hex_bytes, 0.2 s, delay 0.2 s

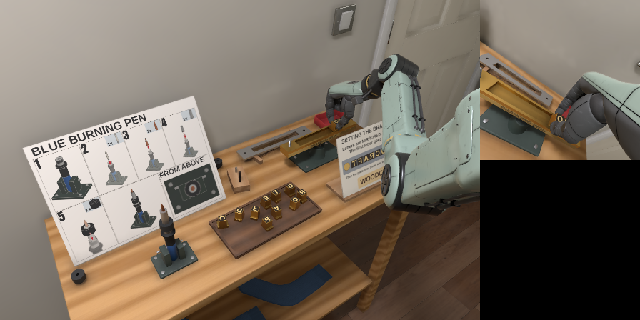R 277 597 906, -6 99 10, -48 -12 87, 5, tips 19 39 148, 21 72 150, 8 54 76, -14 51 67. Base. Camera 1532, -1 63 77, 100 2 0

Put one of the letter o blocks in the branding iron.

7FC81281A8227F27FCFFF800800800800800800800800800800800800800800800
